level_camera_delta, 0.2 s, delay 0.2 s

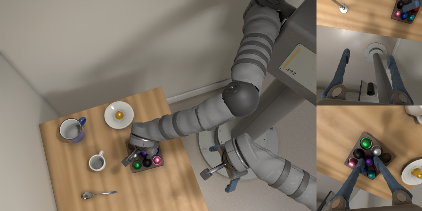R -41 1194 255, -1 100 -1, -87 -1 50, 30. L 222 999 159, 0 100 0, -31 0 95, 124. Camera 1228, 1 94 35, 100 -1 0

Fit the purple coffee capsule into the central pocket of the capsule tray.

R500472501
